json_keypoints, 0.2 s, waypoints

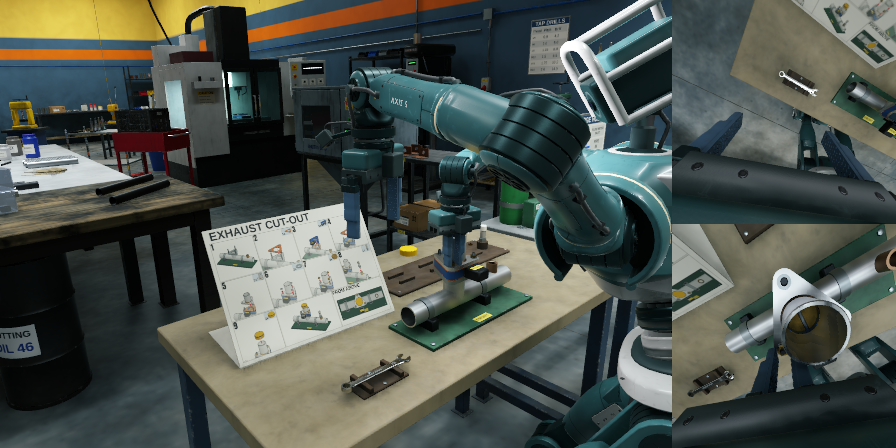R 363 25 153, 0 1 -100, -51 -86 0, 18. L 352 370 335, 0 0 -100, 0 -100 0, 110. Base. Camera -59 1002 554, 59 -76 -28, -80 -60 -4
{"right": {"points": [363.2, 24.8, 273.3, 372.7, 41.6, 153.4, 353.6, 9.4, 153.2]}, "left": {"points": [351.7, 370.4, 455.3, 351.8, 305.4, 335.3, 351.6, 435.4, 335.3]}, "base": [0.0, 0.0, 0.000]}

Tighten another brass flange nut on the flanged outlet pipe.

{"right": {"points": [363.1, 25.1, 273.2, 373.0, 37.4, 153.3, 353.1, 14.2, 153.2]}, "left": {"points": [351.7, 370.4, 455.4, 351.8, 305.5, 335.4, 351.6, 435.5, 335.4]}, "base": [0.1, 0.0, 0.000]}
